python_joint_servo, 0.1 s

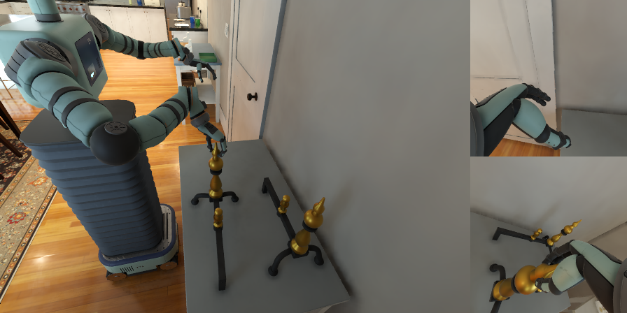R joints 49 62 -57 116 77 -118 143, 455 -285 1078, 0 1 -100, 73 -68 0, 23, tips 12 21 104, 19 56 106, 4 56 105. L joints 32 58 -31 122 55 -79 124, 501 202 1158, 32 -56 -76, -87 -50 0, 69, tips 13 1 104, 18 -81 106, 3 -80 106. Torso joints 425. Base. Camera 351 -865 1552, 22 73 -64, 97 -24 6
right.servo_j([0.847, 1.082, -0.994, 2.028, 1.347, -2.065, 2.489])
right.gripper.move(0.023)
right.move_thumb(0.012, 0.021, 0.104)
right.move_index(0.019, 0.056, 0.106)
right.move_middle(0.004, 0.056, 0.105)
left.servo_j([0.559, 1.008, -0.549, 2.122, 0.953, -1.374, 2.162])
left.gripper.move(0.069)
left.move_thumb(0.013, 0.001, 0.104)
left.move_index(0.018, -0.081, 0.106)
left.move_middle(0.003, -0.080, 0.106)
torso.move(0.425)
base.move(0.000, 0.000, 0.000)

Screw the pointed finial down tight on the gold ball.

right.servo_j([0.878, 1.052, -1.018, 2.003, 1.423, -2.176, 2.627])
right.gripper.move(0.009)
right.move_thumb(0.015, 0.036, 0.100)
right.move_index(0.017, 0.043, 0.102)
right.move_middle(0.004, 0.052, 0.103)
left.servo_j([0.558, 1.009, -0.548, 2.124, 0.953, -1.374, 2.163])
left.gripper.move(0.070)
left.move_thumb(0.013, 0.002, 0.104)
left.move_middle(0.003, -0.081, 0.106)
